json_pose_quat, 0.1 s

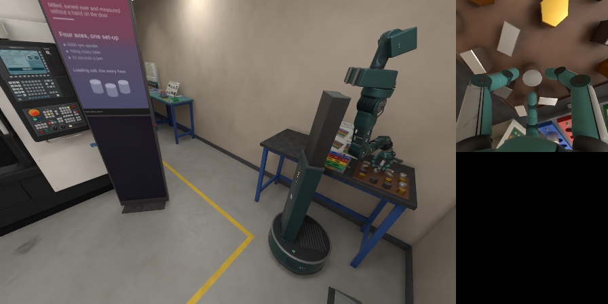R 450 211 64, 0 0 -100, -100 1 0, 52, tips 0 -35 153, 30 17 153, -30 17 153. Base. Camera -509 -1096 775, -17 85 -50, 97 22 4
{"arm": {"position": [0.450, 0.211, 0.064], "rotation": [0.000, -0.704, 0.710, -0.002], "gripper": 0.052, "thumb": [0.000, -0.035, 0.153], "index": [0.030, 0.017, 0.153], "middle": [-0.030, 0.017, 0.153]}, "base": [0.000, 0.000, 0.000]}

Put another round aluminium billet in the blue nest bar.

{"arm": {"position": [0.450, 0.211, 0.058], "middle": [-0.029, 0.016, 0.153]}}
